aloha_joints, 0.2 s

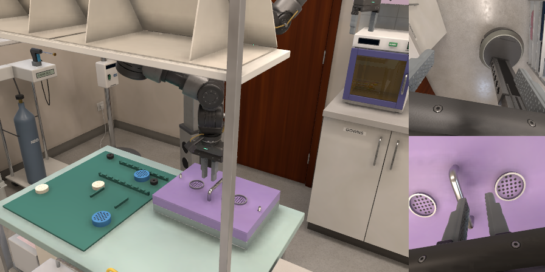R joints 89 51 -110 104 -70 -6 28, 479 -372 132, 0 -1 -100, -91 -41 0, 23. L joints -12 140 26 114 -72 46 140, 400 412 510, 0 0 -100, 0 -100 0, 110. Torso joints 930. Base. Camera 1314 -957 760, -75 50 -43, 55 83 1
[-0.204, 2.438, 0.460, 1.996, -1.252, 0.806, 2.436, 1.00, 1.555, 0.882, -1.924, 1.811, -1.220, -0.099, 0.490, 0.21, 0.930, 0.000, 0.000, 0.000]

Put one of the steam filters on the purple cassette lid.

[-0.204, 2.439, 0.461, 1.996, -1.252, 0.806, 2.437, 1.00, 1.564, 1.040, -1.934, 1.908, -1.228, -0.124, 0.424, 0.21, 0.930, 0.000, 0.000, 0.000]
